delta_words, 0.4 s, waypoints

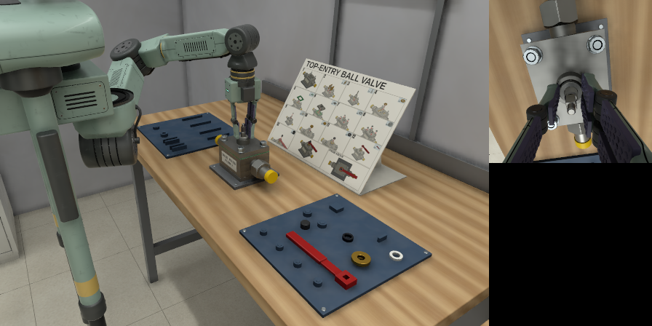R -5 411 994, 0 100 0, 93 0 36, 24. Base. Camera 534, 0 46 89, 100 0 0

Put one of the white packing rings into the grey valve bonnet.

R right 0 open 7 B500500500
